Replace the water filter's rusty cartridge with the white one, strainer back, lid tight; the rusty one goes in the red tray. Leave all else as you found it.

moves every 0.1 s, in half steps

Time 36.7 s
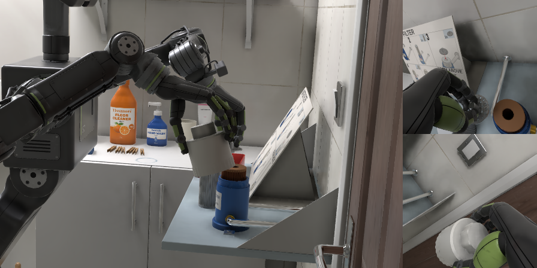C511 R504561538531594486594472521070t516506625i521592625m505591626r487585622l473586609e412556500 L519576611509599488418500443005t515463623i522441626m504444624r488447622l473445609e492526676

L481498610500526500500e495476625
L479498609500526500500e490494627
L482498608502526501500e483506627
L482500608502526501500e472512630
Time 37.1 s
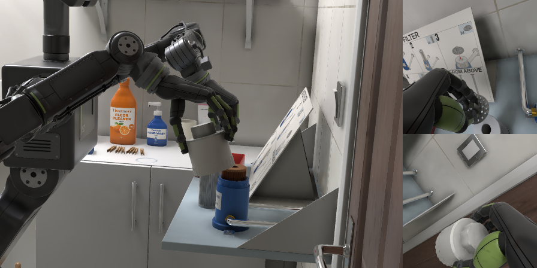C511 R504561537531594486594472521070t516506625i521592625m505591626r487585622l473586609e411556500 L517576635506599487408500460005t515463623i522441626m504444624r488447622l473445609e490523705

L481508605500528500500t503490497i499511496e460522630
L482522601500530500500e456544625
L488546583502522501500e465558598
L491570562502510501500e476558567
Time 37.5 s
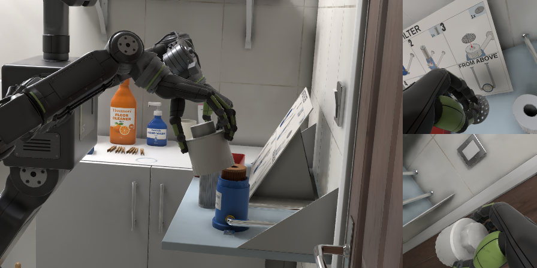C511 R504561538531594486594472521070t516506625i521592625m505591626r487585622l473586609e411556500 L514583654503599486403500478005t515463624i522441626m504444624r488447622l473445609e482532731

L495586536e491552534
L496592514500500500500e505550512
L498594503e512550500
L499590502e513550494
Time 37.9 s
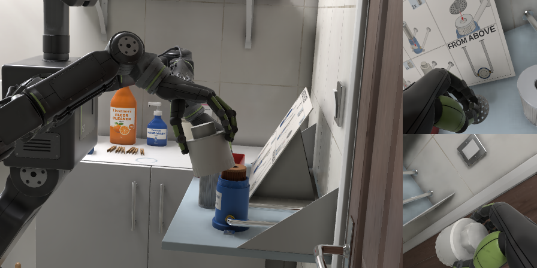C511 R504561537531594486594472521070t516506625i521592625m505591626r487585622l473586609e411556500 L514604657503599486402500478005t515463624i522441626m504444624r488447622l473445609e482543735

L498572503e509542496
L496554502t504490497e507534497
L496536502e505520496
L497522501
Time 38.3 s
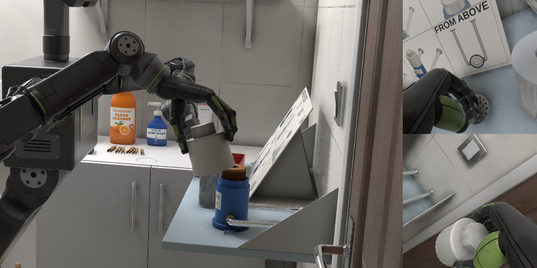C511 R504561537531594486594472521070t516506625i521592625m505591626r487585622l473586609e411557500 L513615658503599486402500478005t516463624i522441626m504444624r488447622l473445609e484551734

L499510502
hold
Ri499471497m501484498
hold
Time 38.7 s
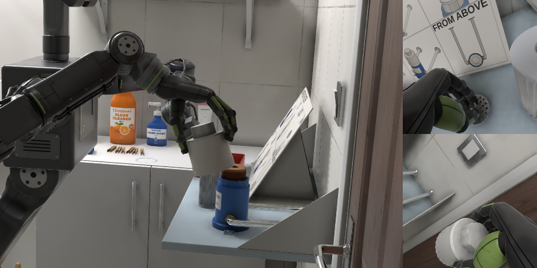C511 R504561537531594486594472521070t516506625i521592625m505591626r487585622l473586609e411556500 L513616657503599486402500478005t516463624i522442626m504444624r488447622l473445609e484551734

L499500502t503493498i499508497
L499498502t501497499i499503499
Lt500501500i500499500m500499500r500499500l500499500
Lt500503500i500497500m500497500r500497500l500497500
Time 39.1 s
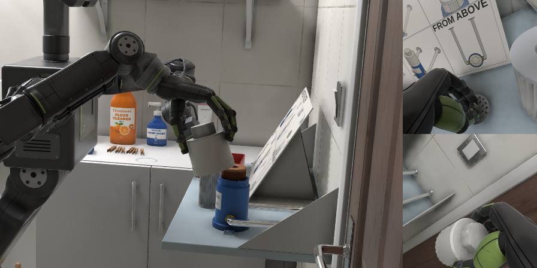C511 R504561537531594486594472521070t516506625i521591625m505591626r487585622l473586609e411556500 L514616657503599486402500478008t516465624i522440626m504444624r488447622l473445609e484551734

L499496502t500504500i500495500m500494500r500494500l500494500
L496478502t500516500i500484499m500484501r500484500l500482500
L496458502t500526500i500475499m500478501r500472500l499475501
R496496502 L498438503497492498500t500529501i500472500m500475502r500466500l500469498
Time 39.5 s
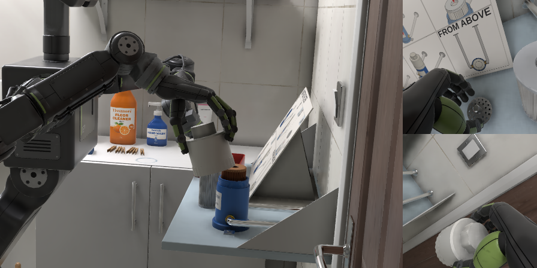C511 R504561537531594486594472521070t516506625i521591625m505591626r487585622l473586609e411556500 L514610658503599486403500477049t516485624i522419625m504424625r487424622l472421611e483549735

Rt503543490i498472497 L496422502495484497500t499520500m500479501l500481498e497456498
L497404501495478497500i499492500m500486500l502492498
L497394501493474496500l501496498
L497392493493472496500l500497499
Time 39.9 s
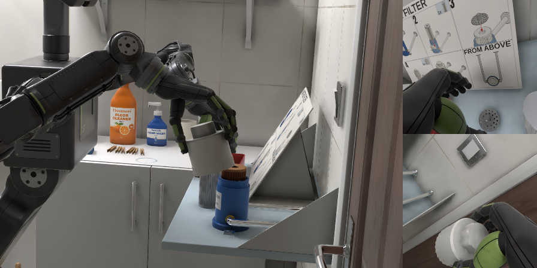C511 R504561537531594486594472521070t516506625i521591625m505591626r487585622l473586609e411556500 L514589657509598482408501460078t515500624i521406626m504407625r487406622l473407608e483539733

Rt503542491i498473498m501485498 L498394485493472496500e507440465
L500412458493472496500e516430438
L503434432491470495500e521424410
L506464413493474496500e519426390
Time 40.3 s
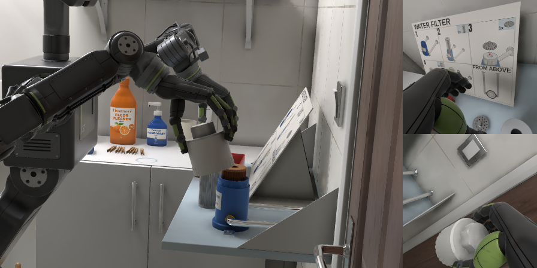C511 R504561538531594486594472521070t516506625i520592625m505591625r487585622l473586609e411556500 L514572646517596479419501441079t515500624i521406626m504406625r487406622l472405607e485524720

Rt503541492 L508488405495480497500e519450386
L506500404495482497500e522478385
L507502406495484497500
L507504406496484495500
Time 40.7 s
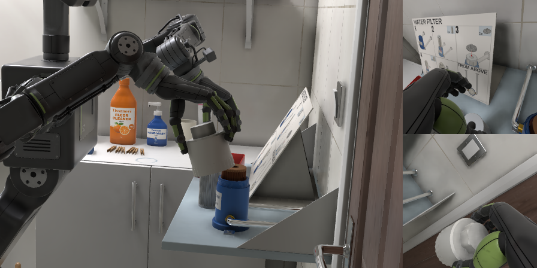C511 R504561537531594486594472521070t516506625i520591625m504591625r487585622l473586609e411556500 L516572624521595479428501431079t515500624i521406626m504406625r487406622l472405607e489517695

L508506405496484495500
L506506404495482497500
L507508406495482497500
Rt502542491i499473498 L510522425495488497500
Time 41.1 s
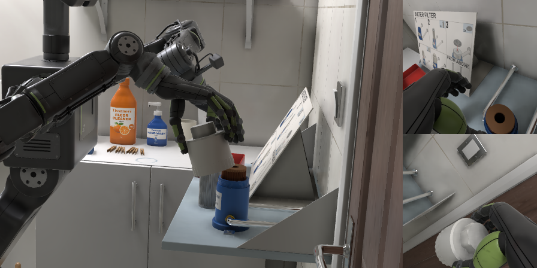C511 R504561537531594486594472521070t516506625i520592625m504591625r487585622l473586609e411556500 L518575602526594480438500422079t515500624i521406626m504406625r487406622l472405607e489521671

L514540445497494498500
L516546470e506546462
L513546487e514556480
L510538494
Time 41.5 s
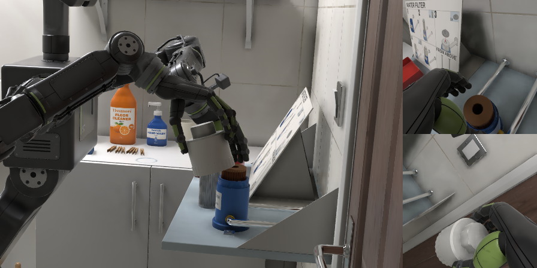C511 R504561537531594486594472521070t516506625i521592625m505591625r487585622l473586609e412556500 L521585596527594479439500421079t515500624i521406626m504406625r487406622l472405607e490530662

L507528497
L501514498
L498504499
hold
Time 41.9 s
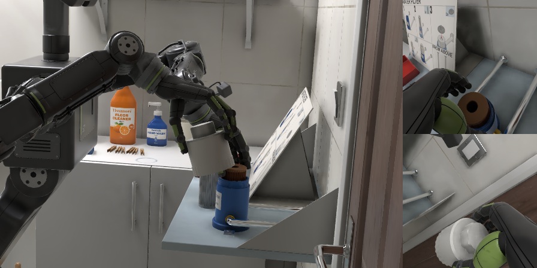C511 R504561537531594486594472521070t516506625i521592625m505591625r487585622l473586609e411556500 L522588595527594479439500421079t515500624i521406626m504406625r487406622l472405607e490534660

Rt501542491
hold
hold
Lt500489500i500510500m500511500r500510500l500509502
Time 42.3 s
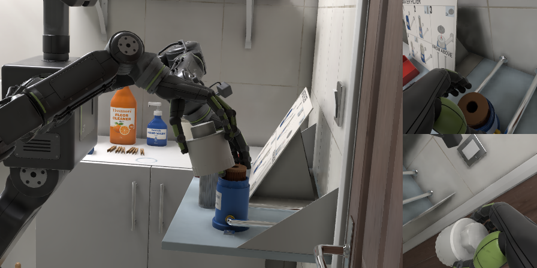C511 R504561537531594486594472521070t516506625i521592625m505591625r487585622l473586609e411556500 L522588595527594479439500421078t515500624i521407626m504407625r487406622l472405607e491534661

Lt500488500i500511500m500512500r500511500l500511502
Lt500488500i500511500m500512500r500511500l500512501
L498498503t500489500i500511500m500512500r500512500l500513500
Lt500490500i500512500m500512500r500512500l500511500
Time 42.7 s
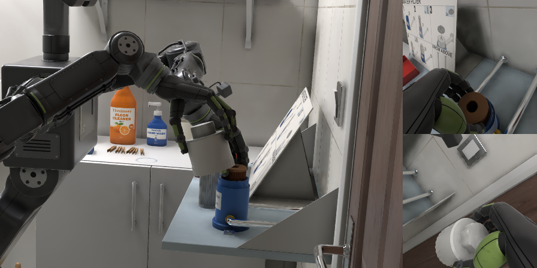C511 R504561537531594486594472521070t516506625i521592625m505591625r487585622l473586609e411556500 L522588595527594479439500421052t515488625i521421626m504422626r487423622l472423609e491534661

Lt501498500i500501500m500500499r500505500l500502500
Lt501485498i500504499m500501498
Lt502473495i500509498m500503498
L496488502t502471494i500514498m500507499
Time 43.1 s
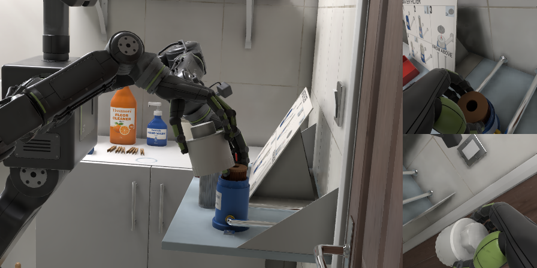C511 R504561537531594486594472521070t516506625i521592625m505591625r487585622l473586609e411556500 L522588595527594479439500421050t515484624i521419626m504420625r487425622l472423609e491534661

L498468503t502472494i499518497m500512498r500501500l500501500
L498446503i499520497r500503500l500503500
L496424502
L496410502i499518497
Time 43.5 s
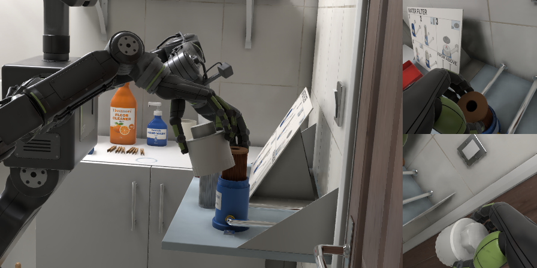C511 R504561537531594486594472521070t516506625i521592625m505591625r487585622l473586609e411556500 L522575595527594479439500421049t515485624i521420626m503421625r487428622l472426609e489529661

L498406503e475444495
L498410508e468434499
L497414521e474442512
L496430546498498499500e481446535
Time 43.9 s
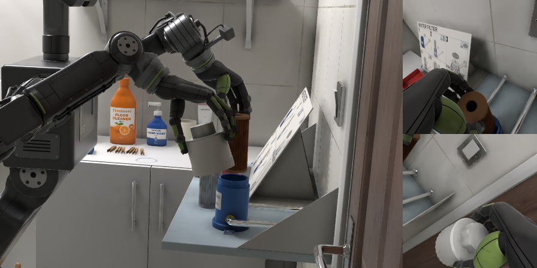C511 R504561537531594486594472521070t516506625i521592625m505591625r487585622l473586609e411556500 L522557598527594479439500421049t515485624i521420626m503421625r487428622l472426609e484516663

L496460581498496499500e494456569
L493486605500496500500e501470592
L493496614500496500500e491468597
L494498613500494500500e474456591
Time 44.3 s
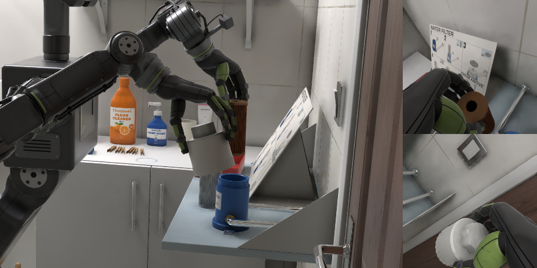C511 R504561538531594486594473521070t516506625i521592625m505591625r487585622l473586609e412556500 L522554620528594479442500419049t515485624i521420626m503421625r487428622l472426609e483508682

L491496609502494501500e472464590
L491494609502496501500e472476590
L493498610500496500500e465480591
L494498613500494500500e465492591
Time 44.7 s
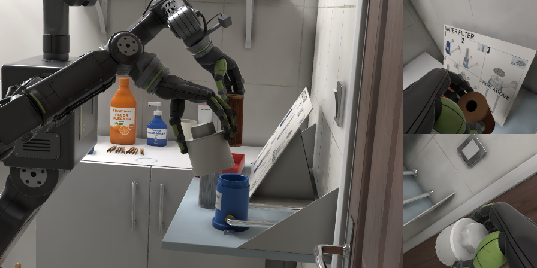C511 R504561537531594486594472521070t516506625i521592625m505591625r487585622l473586609e411556500 L521554644529594480445500417049t515485624i521420626m503421625r487428622l472426609e476501704

L492496612502494501500e468506593
L493496610502494501500e467516590
L495496611t501472493m502511498e463520590
L493496610500496500500e458526589
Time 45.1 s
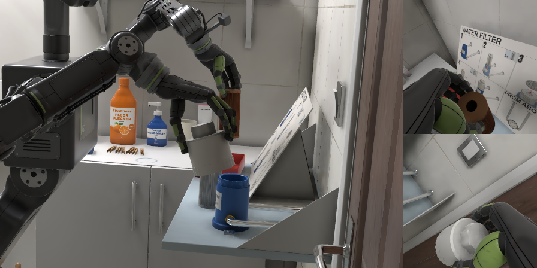C511 R504561537531594486594472521070t516506625i521592625m505591625r487585622l473586609e411556500 L521553668529594482447500415049t515485624i521420626m504421626r487428622l472426609e469504725

L493498610500494500500e454532585
L493498610500494500500e450538580
L493496610501496498500e448542576
L493500610501494498500e446548570
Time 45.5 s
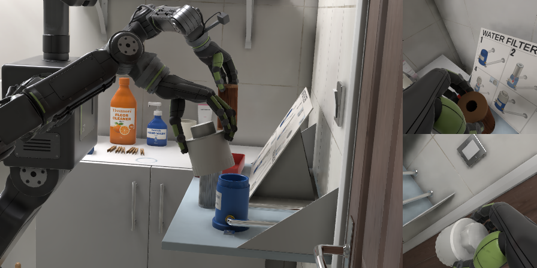C511 R504561537531594486594472521070t516506625i521592625m505591625r487585622l473586609e411556500 L520553692530594483451500413049t514485624i521420626m504420626r487428622l472426609e458513744

L494506608500492500500e449552563
L495522599e454558554
L495546583e458560547
L495570560502498501500e471560536
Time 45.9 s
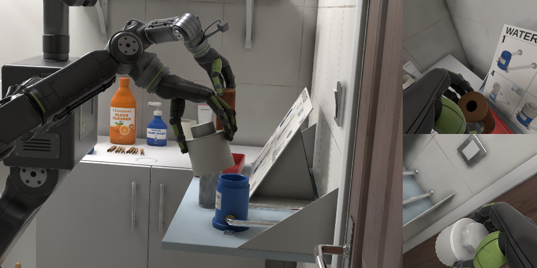C511 R504561538531594486594472521070t516506625i521592625m505591625r487585622l473586609e411556500 L520561712530594483453499412049t514485624i521420626m504420626r487428622l472426609e448525757

L497584533e487554525
L497580512
L498560503
L498538499
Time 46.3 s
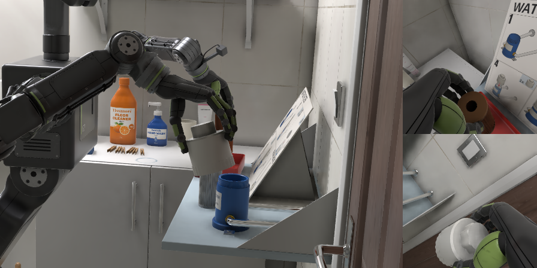C511 R504561538531594486594472521070t516506625i521592625m505591625r487585622l473586609e411556500 L520577715530594484454500411049t514485624i521420626m504420626r487428622l472426609e446535760

L497516498t503472494i499518497
hold
hold
hold
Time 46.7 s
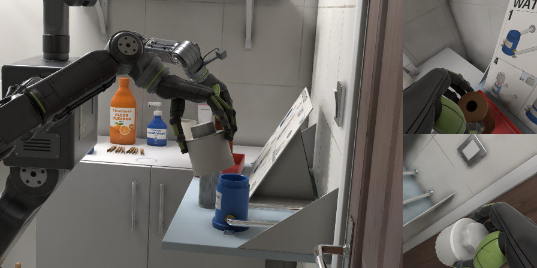C511 R504561538531594486594472521070t516506625i521592625m505591625r487585622l473586609e411556500 L520578715530594484454500411049t514485624i521420626m504421626r487428622l472426609e447535760

L499518502
L500538500
L498546499
L497540501499500497500
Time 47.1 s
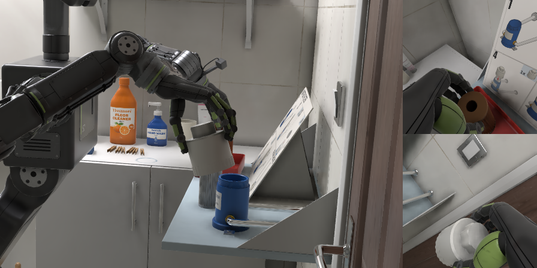C511 R504561538531594486594472521070t516506625i521592625m505591625r487585622l473586609e411556500 L520586714530594484454500411049t514485624i521420626m504421626r487428622l472426609e447538761

L497532501
L497522501
L497510501
hold
hold
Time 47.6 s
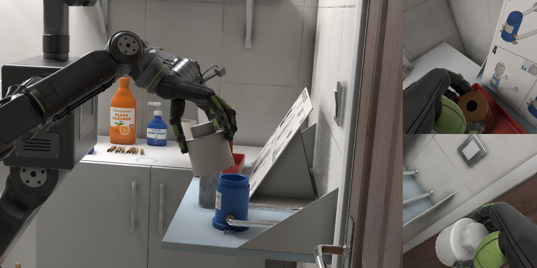C511 R504561538531594486594472521070t516506625i521592625m505591625r487585622l473586609e411556500 L520590714531594484454500411049t515485624i521420626m505421626r487428622l472426609e448540761

L497500501
Lt502478496i499514498m500509498
Lt501493499i500505499m500503499
L497498501t500501500i500499500m500499500r500499500l500499500
Lt500503500i500497500m500497500r500496500l500496500
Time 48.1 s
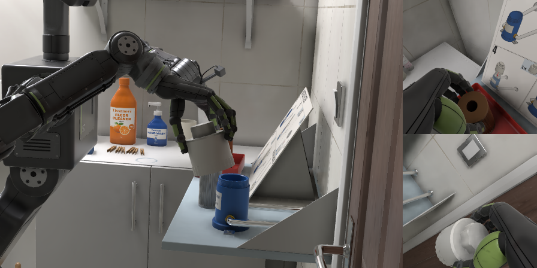C511 R504561538531594486594472521070t516506625i521592625m505591625r487585622l473586609e411556500 L520590714531594484454500411052t515486624i522419625m504420625r487428622l472426609e448540761

Lt500504500i500495500m500495500r500494500l500494500
Lt500517500i500484500m500484500r500480500l500481498
L497494501t500514500i500487500m500488500r500483500l500483498
L491476504t500508500i499494500r500487499
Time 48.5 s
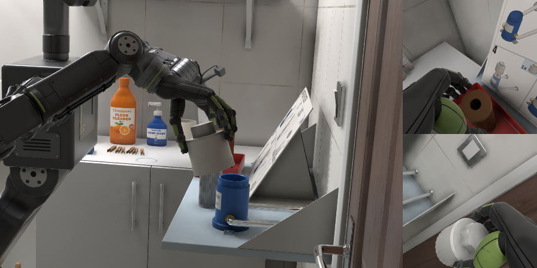C511 R504561538531594486594472521070t516506625i521592625m505591625r487585622l473586609e411556500 L520590714531594484454500411079t515500625i522405626m504407626r487410622l472407608e447540761

L484456504e482486503
L475440495t500499500i500502500e487480499
L473436475500502500500m500501500
L477458440501504503500
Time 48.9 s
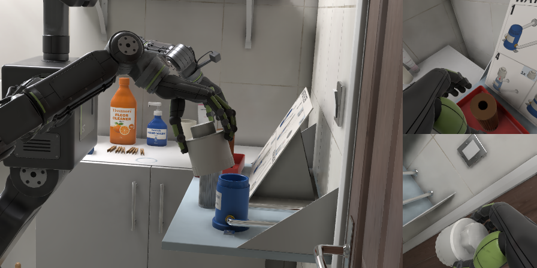C511 R504561538531594486594472521070t516506625i521592625m505591625r487585622l473586609e411556500 L515579713531594484453500411079t515501625i521406626m504406626r487406621l472405607e445536761

L485484407501506503500
L490498392500508500500e577436441
L491500390500508500500e577436429
L489500393500506500500e576444419
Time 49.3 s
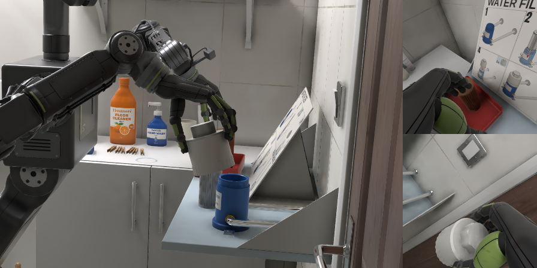C511 R504561538531594486594472521070t516506625i521592625m505591625r487585622l473586609e411556500 L512577691530594483449500414079t515500625i521406626m504406626r487406621l472405607e460523748

L488500395499506502500e573454413
L486498394499508502500e567460407
L486498394499508502500e561466401
L488500395498508499500e553472399
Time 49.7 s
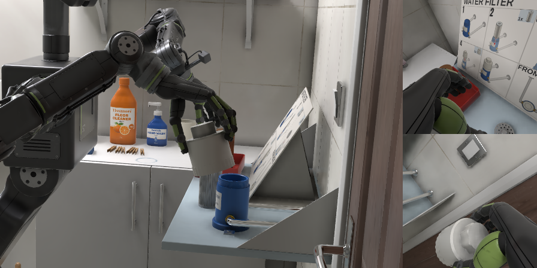C511 R504561537531594486594472521070t516506625i521592625m505591625r487585622l473586609e411556500 L509577667528594482445500417079t515500625i521406626m504406626r487406621l472405607e475513727

L490500396498508499500e544478396
L490500396499506502500
L488498402499506502500
L490498422498506499500
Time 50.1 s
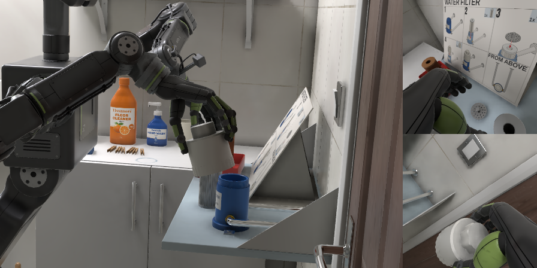C511 R504561537531594486594472521070t516506625i521592625m505591625r487585622l473586609e411556500 L507577643527594480441500419079t515500625i521406626m504406626r487406621l472405607e483510704

L492498447498504499500
L493498468
L496498484500502500500
L497498493
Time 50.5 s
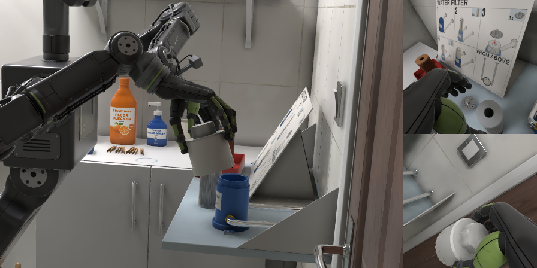C511 R504561537531594486594472521070t516506625i521592625m505591625r487585622l473586609e411556500 L506578634527594480439500420079t515500625i521406626m504406626r487406621l472405607e484510696

hold
hold
L499498502
L499502502
L505520496498500499500
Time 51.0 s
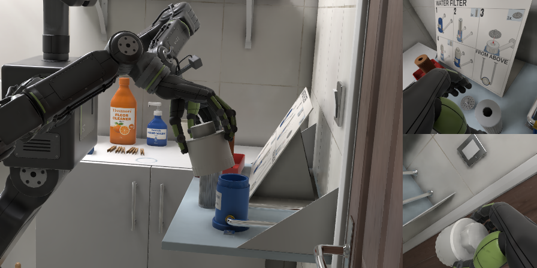C511 R504561537531594486594472521070t516506625i521592625m505591625r487585622l473586609e411556500 L506578634527594480439500421079t515500625i521406626m504406626r487406621l472405607e485510695

L511538490
L513546489
L512546491e513520478
L510538494
